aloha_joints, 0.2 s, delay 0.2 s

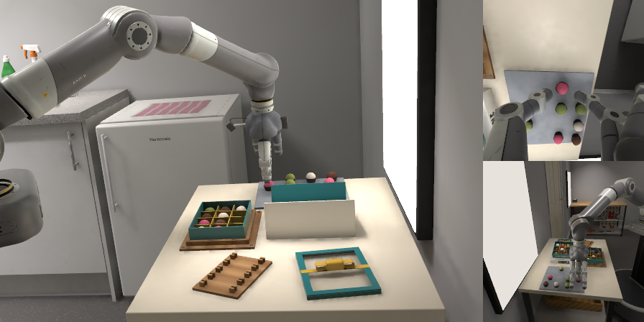R joints -8 58 11 59 -27 72 -64, 767 189 66, 3 7 -100, 48 87 8, 40, tips 0 -33 176, 30 125 157, 0 30 178, -30 121 160. Torso joints 685. Base. Camera 167 -1112 515, 36 89 -28, 91 -40 -9
[-0.143, 1.019, 0.196, 1.024, -0.470, 1.249, -1.114, 0.26, 0.000, -0.033, 0.176, 0.030, 0.125, 0.157, 0.000, 0.030, 0.178, -0.030, 0.121, 0.160, 0.685, 0.000, 0.000, 0.000]

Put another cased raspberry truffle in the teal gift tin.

[-0.141, 1.022, 0.197, 1.028, -0.466, 1.236, -1.110, 0.25, 0.000, -0.031, 0.176, 0.030, 0.126, 0.156, 0.000, 0.029, 0.178, -0.030, 0.126, 0.156, 0.685, 0.000, 0.000, 0.000]
